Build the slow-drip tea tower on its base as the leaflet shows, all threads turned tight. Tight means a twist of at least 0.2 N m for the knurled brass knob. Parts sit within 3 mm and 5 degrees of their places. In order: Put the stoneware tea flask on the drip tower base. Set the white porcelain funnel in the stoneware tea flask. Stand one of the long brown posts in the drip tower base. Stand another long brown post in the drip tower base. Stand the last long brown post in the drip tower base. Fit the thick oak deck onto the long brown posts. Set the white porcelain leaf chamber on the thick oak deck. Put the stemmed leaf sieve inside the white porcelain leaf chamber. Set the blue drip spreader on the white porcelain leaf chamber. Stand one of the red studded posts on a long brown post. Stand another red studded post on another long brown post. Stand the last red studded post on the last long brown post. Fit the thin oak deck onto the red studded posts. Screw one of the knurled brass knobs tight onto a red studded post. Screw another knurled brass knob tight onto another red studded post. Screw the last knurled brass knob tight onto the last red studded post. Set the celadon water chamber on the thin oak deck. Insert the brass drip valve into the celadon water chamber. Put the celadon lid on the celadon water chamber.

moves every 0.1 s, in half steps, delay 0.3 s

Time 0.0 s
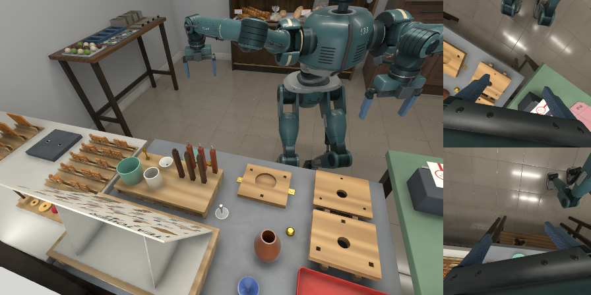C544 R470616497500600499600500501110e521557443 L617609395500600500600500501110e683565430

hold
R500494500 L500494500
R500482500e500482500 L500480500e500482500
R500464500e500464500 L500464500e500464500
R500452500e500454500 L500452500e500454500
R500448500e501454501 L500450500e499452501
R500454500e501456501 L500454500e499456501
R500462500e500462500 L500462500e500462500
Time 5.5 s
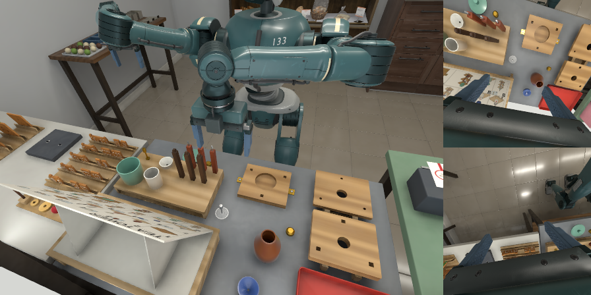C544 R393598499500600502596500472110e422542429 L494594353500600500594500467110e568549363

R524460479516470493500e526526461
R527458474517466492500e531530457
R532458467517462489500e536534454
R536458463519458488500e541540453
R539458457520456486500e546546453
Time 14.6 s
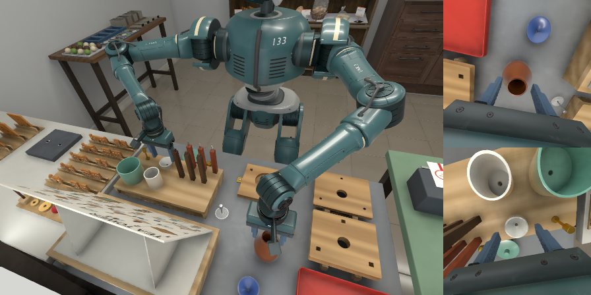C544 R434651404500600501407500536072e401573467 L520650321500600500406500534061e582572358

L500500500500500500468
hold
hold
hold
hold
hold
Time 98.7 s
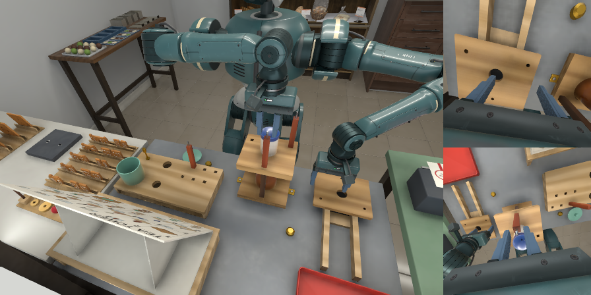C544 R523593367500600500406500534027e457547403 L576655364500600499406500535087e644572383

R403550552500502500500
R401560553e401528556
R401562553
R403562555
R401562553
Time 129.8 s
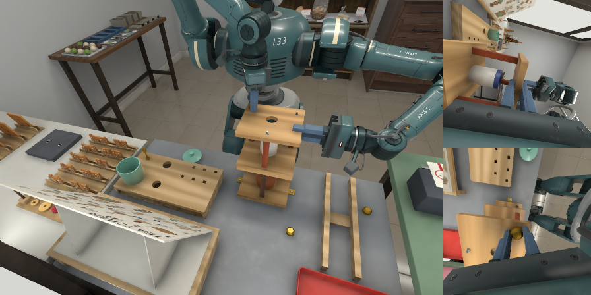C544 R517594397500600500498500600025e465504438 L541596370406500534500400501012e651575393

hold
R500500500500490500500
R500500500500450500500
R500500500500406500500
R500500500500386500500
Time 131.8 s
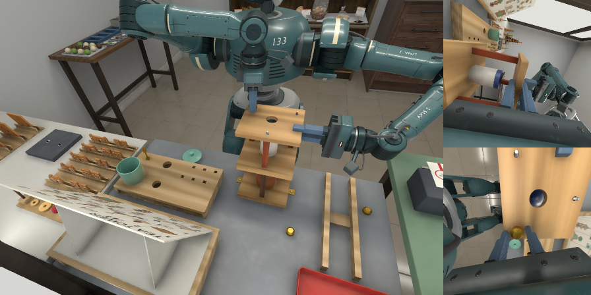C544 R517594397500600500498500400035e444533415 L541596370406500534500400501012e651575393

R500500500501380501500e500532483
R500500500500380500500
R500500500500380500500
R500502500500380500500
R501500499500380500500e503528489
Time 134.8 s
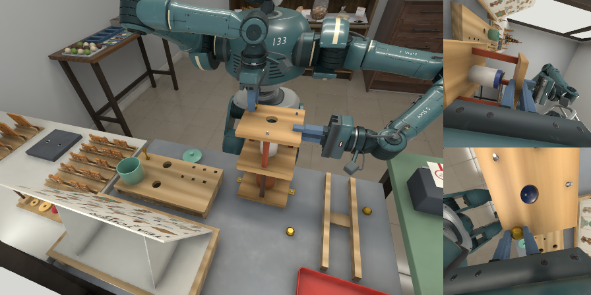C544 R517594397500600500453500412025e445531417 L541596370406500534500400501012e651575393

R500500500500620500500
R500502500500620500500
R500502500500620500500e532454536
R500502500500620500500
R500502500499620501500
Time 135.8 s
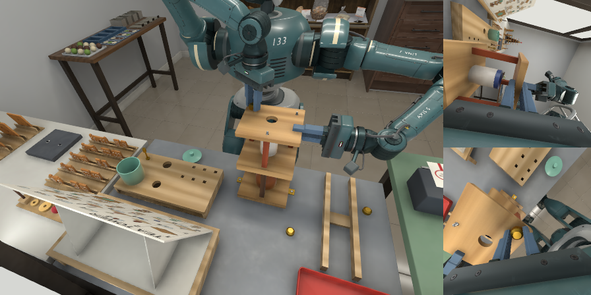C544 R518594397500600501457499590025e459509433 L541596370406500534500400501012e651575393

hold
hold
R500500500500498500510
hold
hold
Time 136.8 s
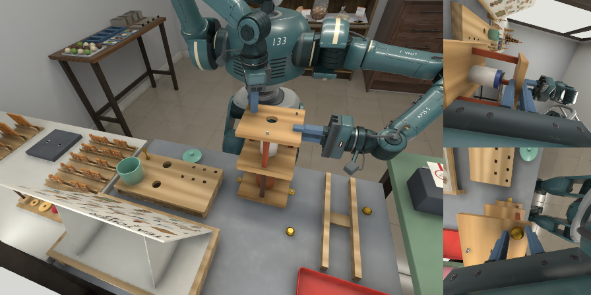C544 R517594396500600501497499600035e465505438 L541596370406500534500400501012e651575393

R500500500500380500500
R501500499500380500500e467536465
R500500500500380500500
R500500500500382500500
R500500500500382500500
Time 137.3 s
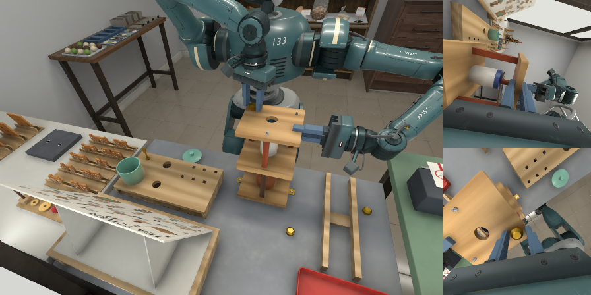C544 R517594397500600500420500561035e456512430 L541596370406500534500400501012e651575393

R500500500500380500500
R500500500500380500500
R500500500500380500500e485538476
R500500500500380500500
R500500500500380500500
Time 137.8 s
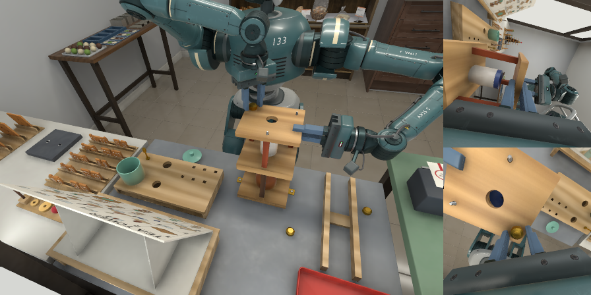C544 R517594397499600500410500456035e448523421 L541596370406500534500400501012e651575393

R500502500500380500500
R501502501500380500500e495536480
R501500501501380501500
R500500500501380501500
R500500500500380500500
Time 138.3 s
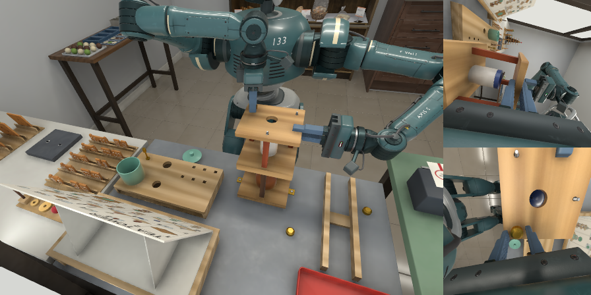C544 R517594397500600500498500400035e444534415 L541596370406500534500400501012e651575393

R500500500500380500500e497534486
R500500500500380500500
R501500499500382500500
R500500500500382500500
R500500500501380501500e502530487
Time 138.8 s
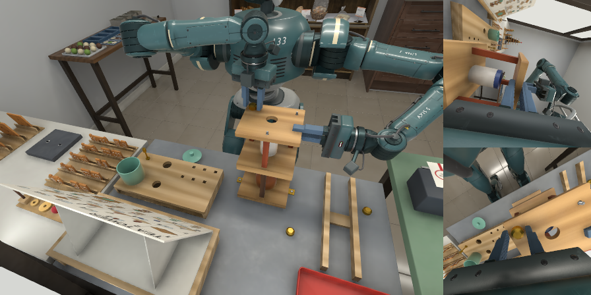C544 R517594397499600500589500454035e443544410 L541596370406500534500400501012e651575393

R500500500500380500500
R500500500500380500500
R501502501500388500479e507524490
R501500501500428500500
R500500500
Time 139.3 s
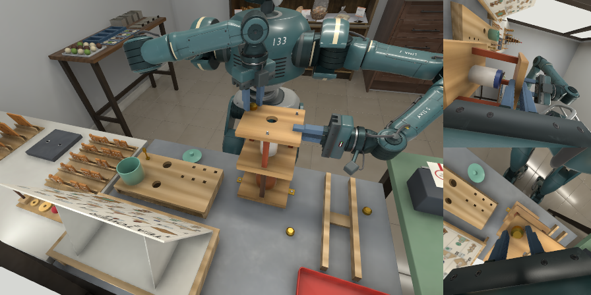C544 R517593397500600500582500557035e444553406 L541596370406500534500400501012e651575393

R499500499500496500500
R500500500500508500500
R500500500499550501500
R500500500499594501500
R500500500500616500500
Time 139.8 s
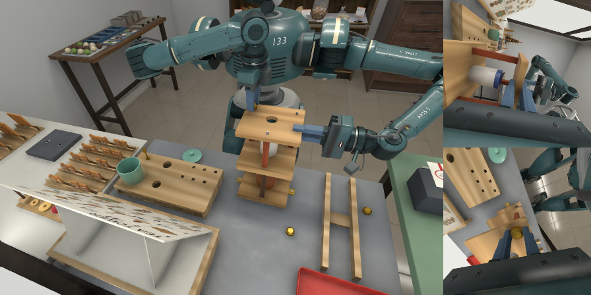C544 R517594397500600500551500586025e444557405 L541596370406500534500400501012e651575393

R499500499500620500500e495466513
R500500500500620500500
R500500500500620500500
R500500500500620500500e498464516
R500500500500620500500
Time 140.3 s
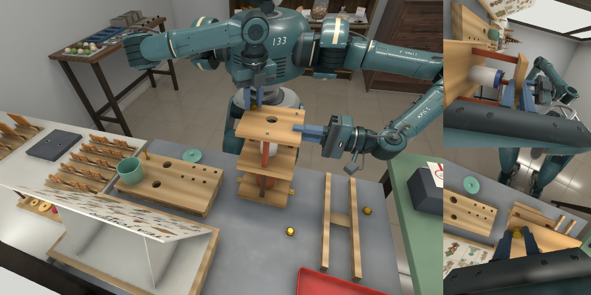C544 R517594397500600500599500514025e444551407 L541596370406500534500400501012e651575393

R500500500500620500500
R500500500500620500500e502464517
R499500501500620500500
R499500501500620500500
R500500500500620500500e505460520
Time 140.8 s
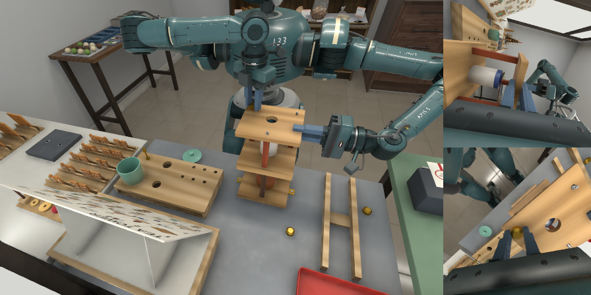C544 R517594397500600500558500418025e444542411 L541596370406500534500400501012e651575393

R500500500500620500500
R500500500500620500500e512456524
R500500500500620500500
R500500500500620500500
R500500500500620500500
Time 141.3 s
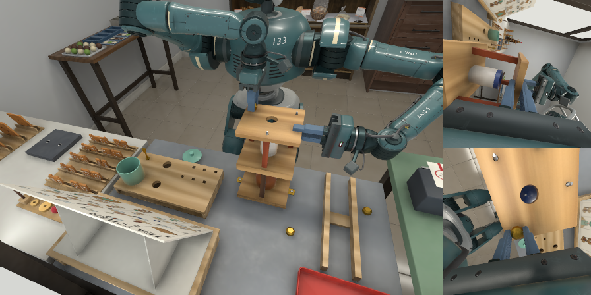C544 R517594397500600500453500412025e445532416 L541596370406500534500400501012e651575393

R500500500500620500500e523454530
R500502500500620500500
R500504500500620500500
R500506500500620500500
R499508501500620500500
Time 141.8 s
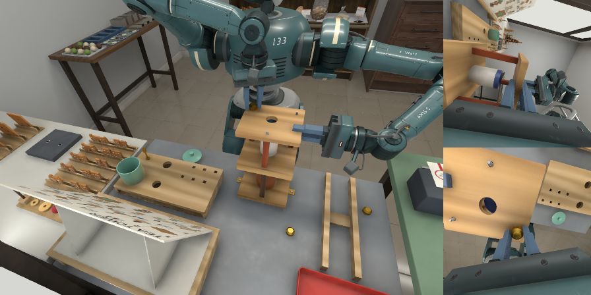C544 R517594397500600500400500502025e449521423 L541596370406500534500400501012e651575393

R499510501501618501500e546460536
R500512500501618501500
R499514499501612501500
R499512499501572501500
hold
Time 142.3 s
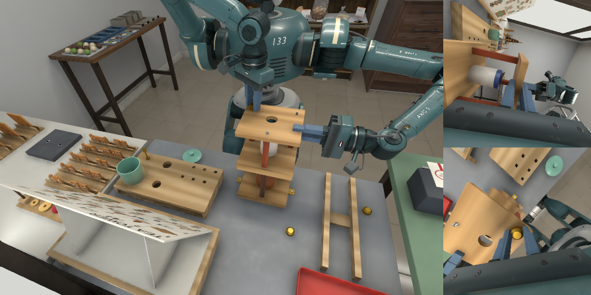C544 R518594397500600500457500590025e458510432 L541596370406500534500400501012e651575393

R499510501500504500500
hold
hold
R499502501
R499496501501498501510
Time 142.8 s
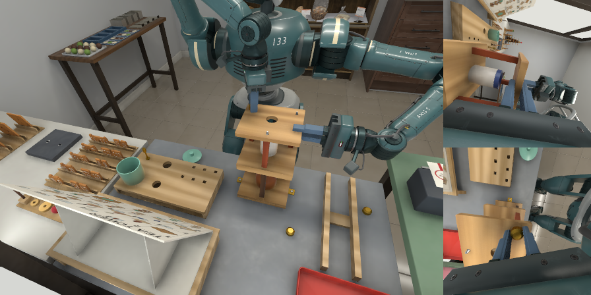C544 R518595396500600500499500600025e465505437 L541596370406500534500400501012e651575393

R499494501
hold
hold
R500500500500490500500
R500500500500450500500
R500500500500408500500
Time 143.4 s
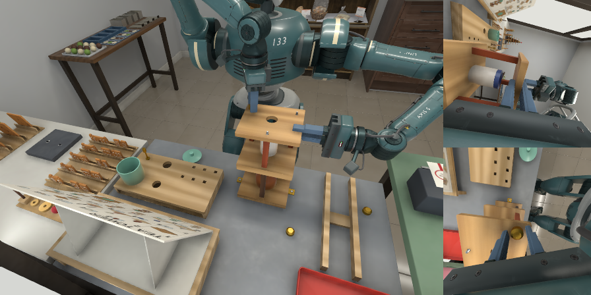C544 R517594397500600501499499600035e464505438 L541596370406500534500400501012e651575393

R500502500500388500500
R500502500500384500500
R500500500500382500500
R500500500500382500500
R500500500500382500500
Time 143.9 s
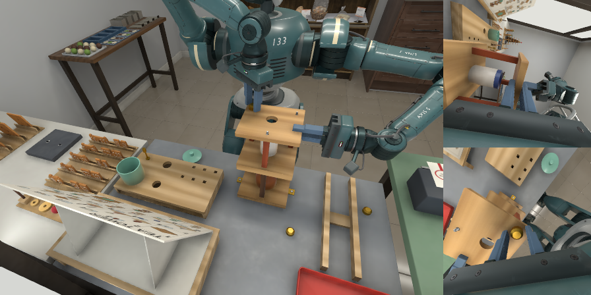C544 R517594397499600501446499584035e458510432 L541596370406500534500400501012e651575393

R500500500500382500500e475538471
R500500500500382500500
R500500500500382500500
R500502500500384500500
R500502500500384500500e489538477
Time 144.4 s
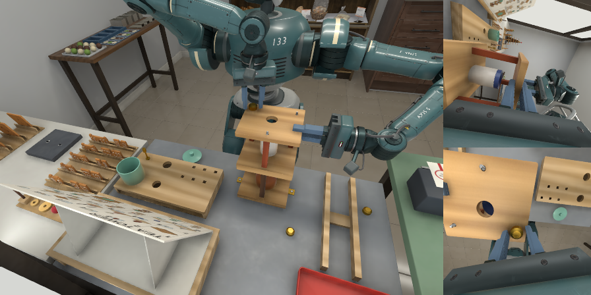C544 R517594397499600500400499491035e449521423 L541596370406500534500400501012e651575393

R500500500500382500500
R500500500500382500500
R500500500501382501500
R501500501501382501500e496534482
R503500500500382500500
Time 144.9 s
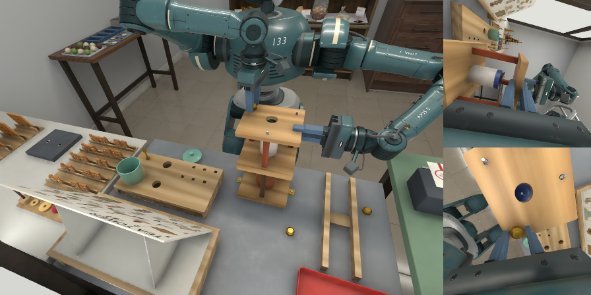C544 R517594397500600500461500408035e445532416 L541596370406500534500400501012e651575393

R500500500500382500500
R500502500500382500500
R500502500500382500500e500532486
R500500500501382501500
R500500500501382501500
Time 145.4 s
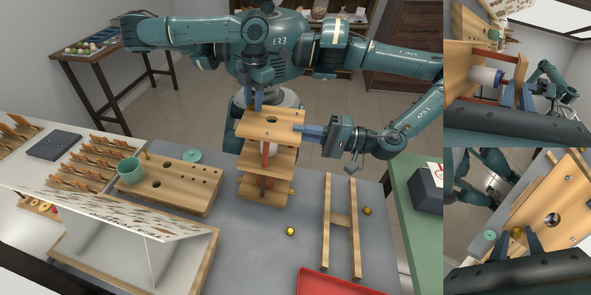C544 R517594397500600500563500423035e443542411 L541596370406500534500400501012e651575393

R500500500500382500500
R500500500500382500500e502526490
R500500500500382500500e500500500
R500500500500390500479
R500500500500430500500e500502500
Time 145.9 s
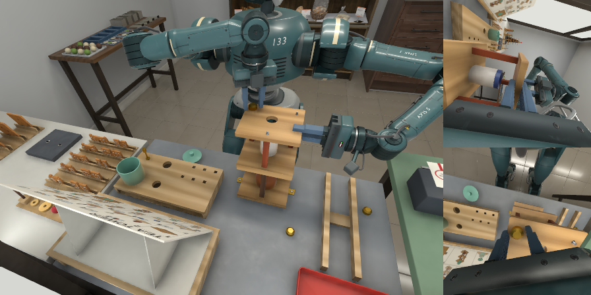C544 R517594396500600500598500520035e444552407 L541596370406500534500400501012e651575393

hold
hold
R500500500
hold
R500498500500498500500
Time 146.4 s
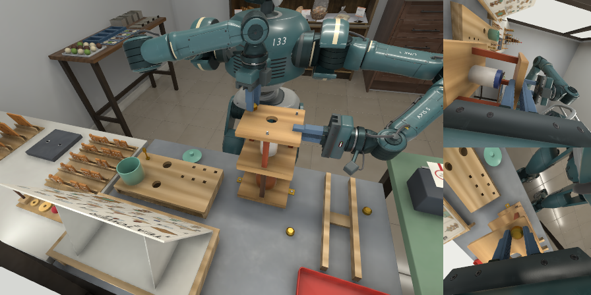C544 R517594397500600500558500581025e444552407 L541596370406500534500400501012e651575393

R500498500500488500500
R500498500500482500500
R500498500500486500500
hold
hold
R500502500
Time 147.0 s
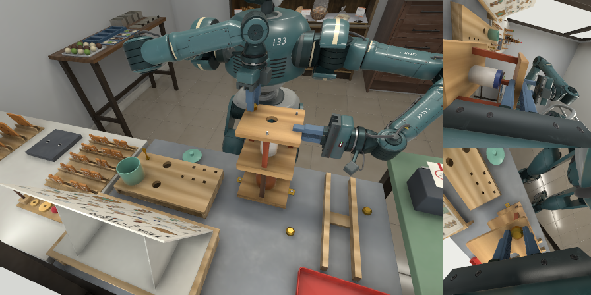C544 R517594397500600500553500585025e444553406 L541596370406500534500400501012e651575393

R500508500
hold
R500508500500508500500
R500508500500548500500
R500508500500592500500
R500508500500616500500e497470511
R500508500500622500500e498466513
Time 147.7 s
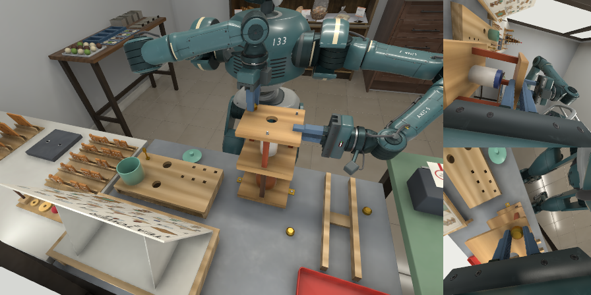C544 R517594397500600500552500585025e444553406 L541596370406500534500400501012e651575393

R499508501500622500500e498468513
R499508501501620499500e500470514
R497508500501620499500e501468516
R500508500501622501500e503466514
R500506500501622501500e504466516
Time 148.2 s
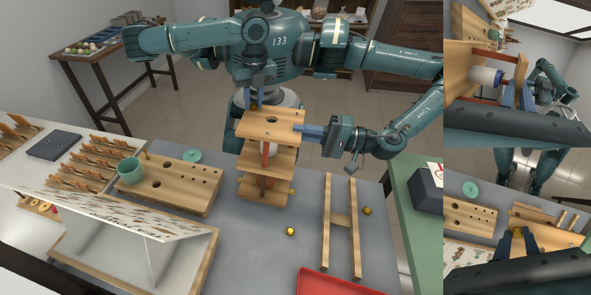C544 R518594397500600499600500505025e444546409 L541596370406500534500400501012e651575393

R500506500500622500500
R499506501500622500500
R499506499500622500500e507460521
R500504500500622500500
R499504501500620500500
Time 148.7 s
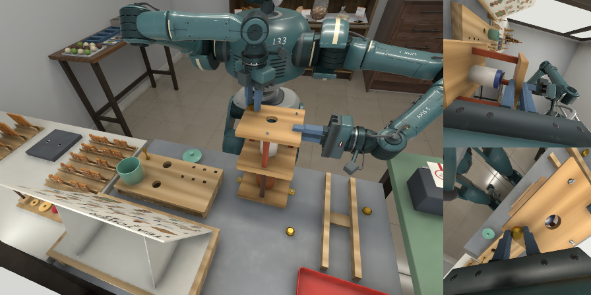C544 R518594397499600500550500413025e444537413 L541596370406500534500400501012e651575393

R500504500500620500500e514458526
R500504500500620500500
R500504500500622500500
R500504500500622500500e525454532
R500504500499620501500
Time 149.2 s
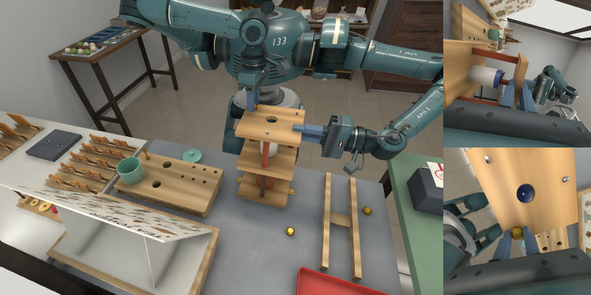C544 R517594397500600500446500416025e447526419 L541596370406500534500400501012e651575393

R500504500499620501500
R499504499500622500500
R499504501500622500500
R499504501501622501500e547458538
R499502501501622501500
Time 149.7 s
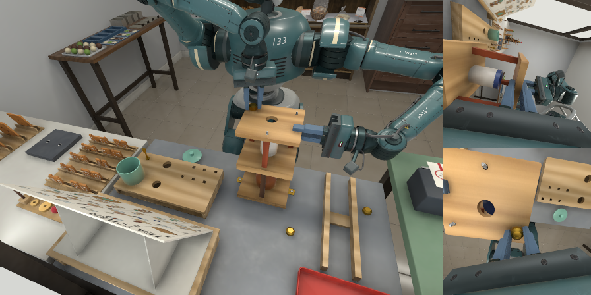C544 R518594397500600500400500510025e453515427 L541596370406500534500400501012e651575393

R499502499500620500500e545470535
R500502500500612500500e533482523
R500500500501576501500
R500500500501532501500
R499500499500508500500
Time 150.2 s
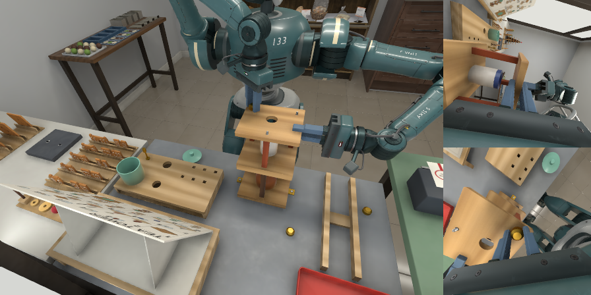C544 R517595397500600500464500593026e464505437 L541596370406500534500400501012e651575393

hold
hold
hold
R500500500500502500510
hold
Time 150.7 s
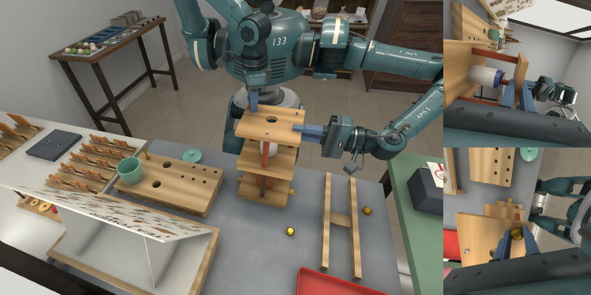C544 R517595397500600500497500600025e467504439 L540596370406500534500400501012e651575393

hold
R500500500
R500494500500480500500
R500484500500442500500
R500478500500416500500
R500482500500406500500
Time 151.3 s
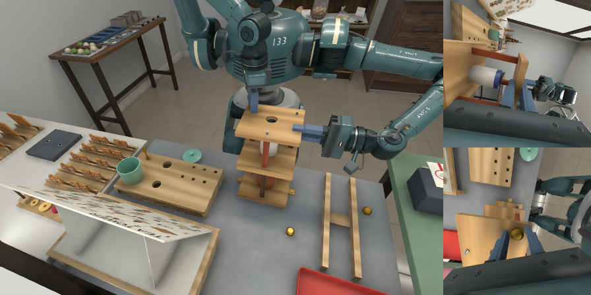C544 R517595397500600500498500600035e467504439 L541596370406500534500400501012e651575393

R500488500500420500500
R500496500500448500500
R500500500500476500482
R500500500500492500500
hold
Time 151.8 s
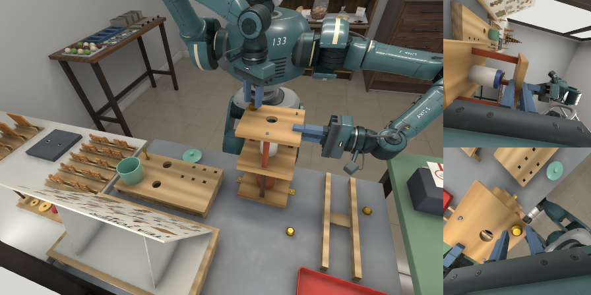C544 R517591397500600500436499577035e458509434 L541596370406500534500400501012e651575393

hold
hold
hold
R500504500
R500508500
R500514500500502500500
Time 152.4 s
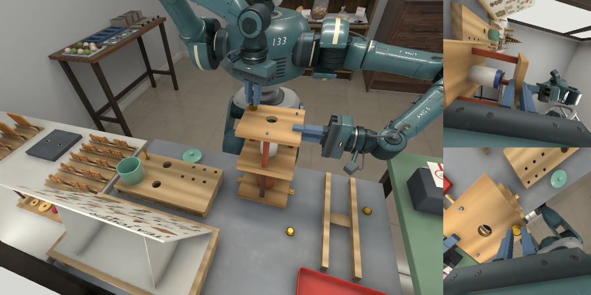C544 R517590397500600500428500569017e457510433 L541596370406500534500400501012e651575393

R500516500500508500500
R500522500501520501500
R500526500501536501500
R500530500501546501500
R499532499503554500500
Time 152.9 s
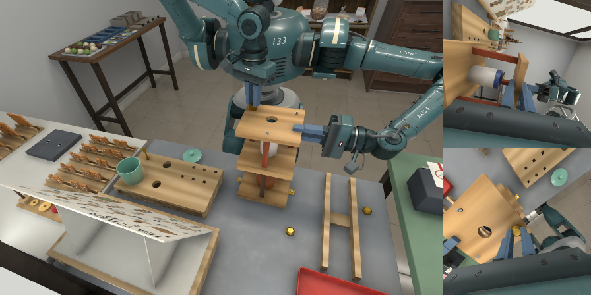C544 R517591397500600499431500572016e457510433 L541596370406500534500400501012e651575393

R497530500503558500500
R499530501501558501500
R499528501501554501500
R500528500503548500495
R500528500503534500500
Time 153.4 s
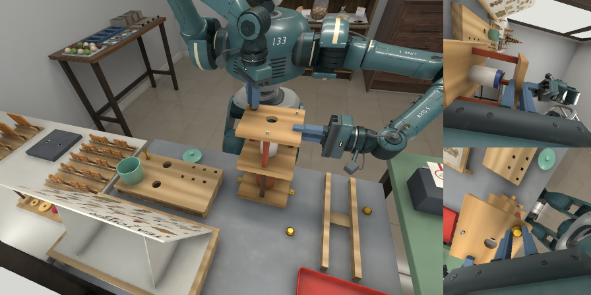C544 R517592396500600499469501595021e461506436 L541596370406500534500400501012e651575393

hold
hold
hold
hold
hold
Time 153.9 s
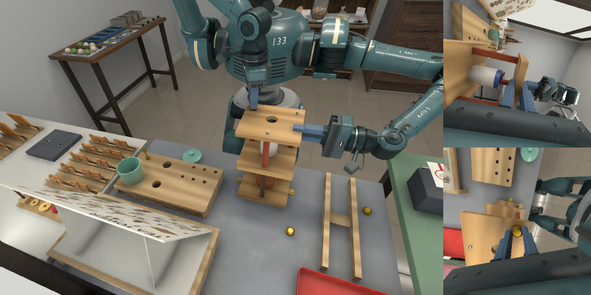C544 R517592397500600500497500600022e465504439 L541596370406500534500400501012e651575393

R500518500
R499510501501502501500
R499500501
R500494500
R500494500
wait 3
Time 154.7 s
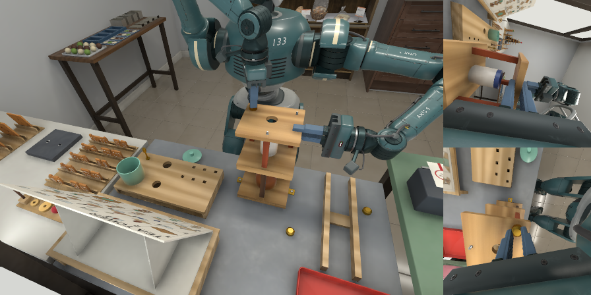C544 R517591397499600500498500600017e466504440 L541596370406500534500400501012e651575393

R500500500500500500525 L500500500500500500524
hold
hold
hold
hold
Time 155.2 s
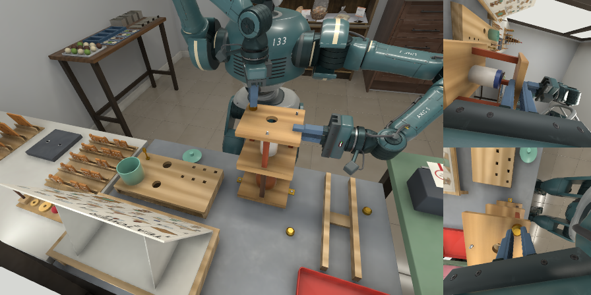C544 R517591397499600500498500600019e466503440 L541596370406500534500400501016e651575393

R500494500 L509500497
R499482499 L523500492
R497478497497496494500 L544500483
R496482496495490489495 L567502475
R492486491488476473500 L578506469
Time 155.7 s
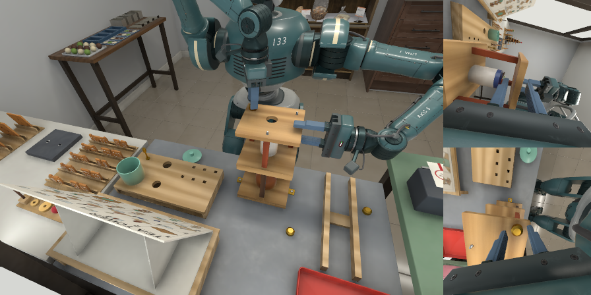C544 R517590397499600500498500600041e465503440 L541596370406500534500400501036e651575393

R488486484476462454500 L584510469500500500505
R482484481463450441500 L580534473479508490500
R478482480453446437500 L574564479445518475500
R478484480449452441500 L570592480422526464500
R479490481449462449500 L568610479409530460500
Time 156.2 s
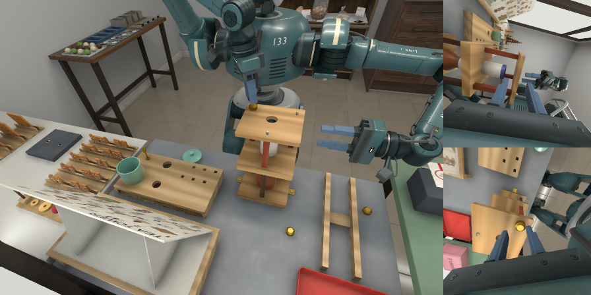C544 R516585394520598492482511598036e449507444 L559597363406501534500400501040e655575400

R481496483447470456500 L566614479408532458500
R481502483444476459500 L564610477413532459500
R482504487444480462500 L560598479427536462500
R485506490448484466500e457620527 L551580481447540465500
R487506490454486469500e471604525 L546566487464540465500
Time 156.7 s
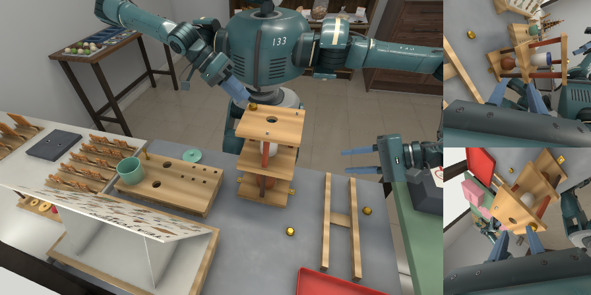C544 R510582389571565473466565568036e413536451 L578621358422553534479427565041e656574402

R487506493455486471500e484604518 L544566488468542464500
R489506494458488474500e490602515 L554578484461552457500e495502489
R489510497464490477500 L564588480454560452500e492502480
R487520495475492485500 L560580479458556457500
R485534493485498493500 L547560480467544465500
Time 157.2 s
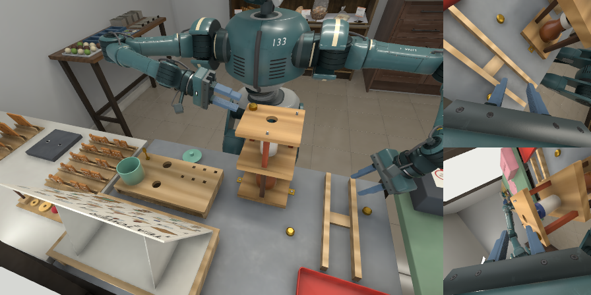C544 R506583386590524465485595527036e402567458 L592642353457587523493472596041e656575401

R487548495489500494500 L530538488479528476500
R493558496489500491500 L516520493488514487500
R510546490492498494500 L509510497493506493500
R529526486 L506506497496504496500
R540510484497500500500 L503504497
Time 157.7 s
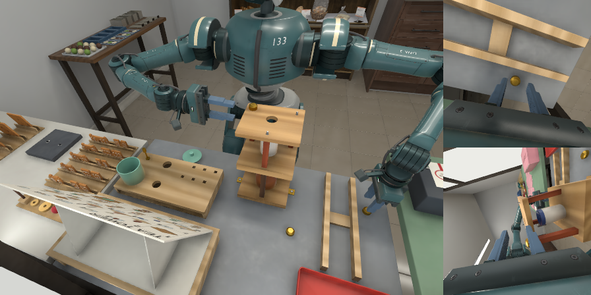C544 R503590385594504466498600505036e402585461 L605660349496600503531499595041e654576398

R543504484
R536502488
R523500492501500501464
hold
hold
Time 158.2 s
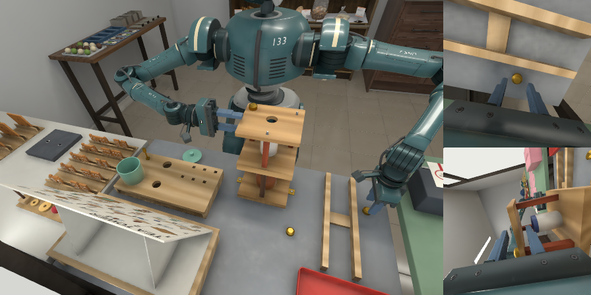C544 R510596381594499467501600500036e406594454 L606662348500600499535501594041e654576398

R500500500
hold
hold
hold
hold
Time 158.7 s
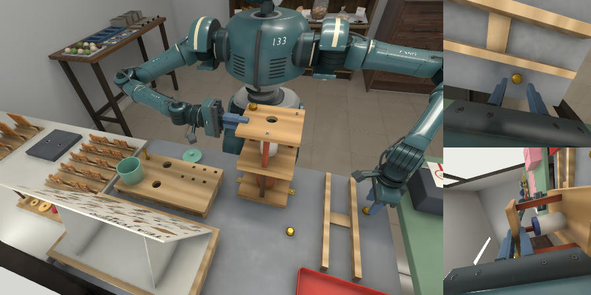C544 R513596380594500467500600501012e407593451 L606662348500600499535501594041e654576398

L500510500
L500522500
L500532500
L500536500
L500530500
L501518499
L501508499
